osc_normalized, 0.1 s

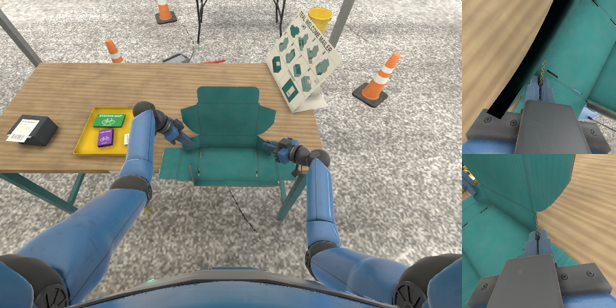R 620 -148 862, 61 63 -48, 71 -71 -3, 6. L 642 172 854, 5 -53 -84, -91 -36 18, 6. Base. Head 0 57. Camera 100 0 1609, 54 0 -84, 0 -100 0

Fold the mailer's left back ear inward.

[0.000, 0.000, 0.000, 0.000, -0.005, -0.004, 1.00, -0.013, -0.010, 0.001, 0.016, -0.009, 0.083, 1.00, 0.000, 0.000, 0.000, 0.000, 0.000]
